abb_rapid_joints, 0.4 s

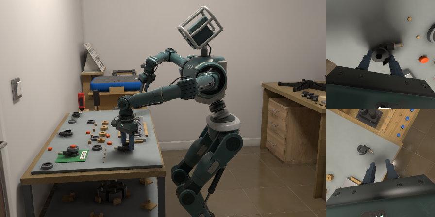R joints 124 69 -116 136 -100 96 114, 365 -317 174, 26 -32 -91, -76 -64 0, 30. L joints 96 63 -111 92 -87 75 66, 472 375 39, -1 -1 -100, 61 -79 0, 47. Torso joints 341. Base. Camera 448 1873 585, -9 -97 -24, -99 10 -2
T_ROB_R: MoveAbsJ [124.2,68.7,-116.2,136.1,-99.7,95.9,113.6], vmax, fine, tool0;
T_ROB_R: g_MoveTo 29.5;
T_ROB_L: MoveAbsJ [96.4,62.6,-111.0,91.8,-87.0,74.7,66.1], vmax, fine, tool0;
T_ROB_L: g_MoveTo 46.7;
Set_torso [340.6];
Set_base [0.0,0.0,0.0];

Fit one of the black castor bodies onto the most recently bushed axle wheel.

T_ROB_R: MoveAbsJ [124.3,68.7,-116.2,136.0,-99.6,96.0,113.5], vmax, fine, tool0;
T_ROB_L: MoveAbsJ [104.6,63.4,-110.3,99.7,-84.9,79.9,79.2], vmax, fine, tool0;
T_ROB_L: g_MoveTo 36.7;
Set_base [0.1,0.0,0.0];
